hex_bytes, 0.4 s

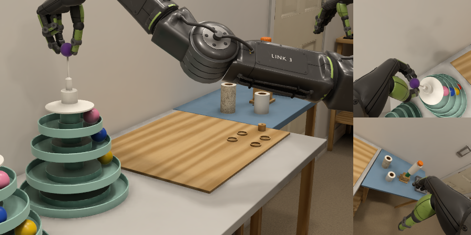R 493 249 1673, 0 100 0, -64 0 76, 96, tips 15 -12 123, 21 106 124, 4 106 125, -13 107 122, -28 104 102. L -233 202 1119, 1 100 0, 85 -1 -53, 23, tips 15 -27 124, 24 -65 126, 6 -64 125, -10 -43 56, -22 -42 51. Base. Camera 543, 0 30 95, 100 -1 0

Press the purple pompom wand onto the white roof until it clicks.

7F17F880180080080000080080080080080080080080080080080080080080080080D80C89D800800800EB7800800800800800800800800800800800800800800800800800800
